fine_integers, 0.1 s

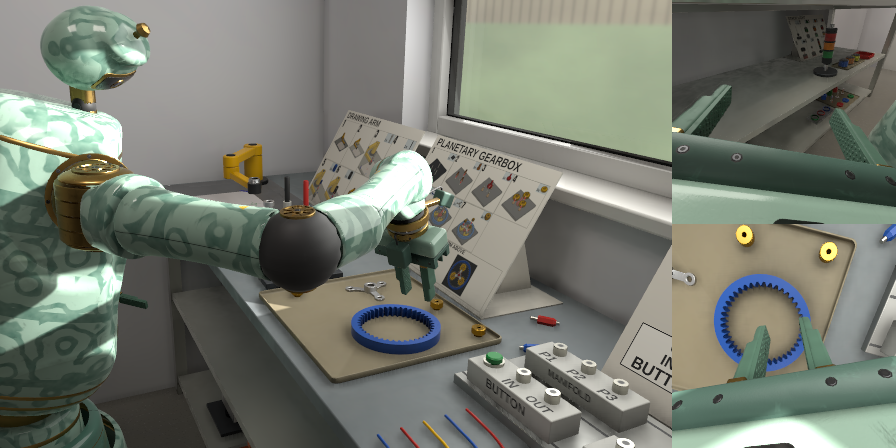R 599 -317 859, 30 13 -95, 41 -91 0, 34. L 232 309 607, 69 -72 -7, -71 -66 -25, 110. Base. Camera 24 -1100 1276, 45 84 -30, 88 -47 1
59912,-31684,85865,-29687,-6327,-4936,3394,23224,30949,60736,17725,-10385,18437,11000,0,0,0

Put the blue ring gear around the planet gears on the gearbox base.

60366,-34513,85812,-29767,-6073,-4942,3394,23230,30956,60728,17727,-10385,18435,11000,11,-20,3
